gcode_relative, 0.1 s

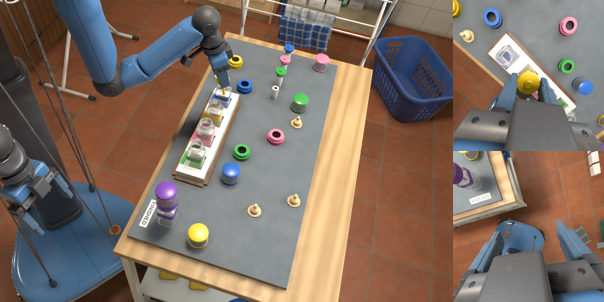R 375 -55 1081, 28 16 -95, 48 -88 0, 94. L 235 546 1063, 9 25 -96, 94 -35 0, 38. Base. Camera 946 -81 1950, -44 42 -80, 62 78 7

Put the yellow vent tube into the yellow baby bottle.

T2 G91 G1 X-0.5 Y-10.2 Z-2.5 A-0.1 B0.1 C-1.2 S32.5
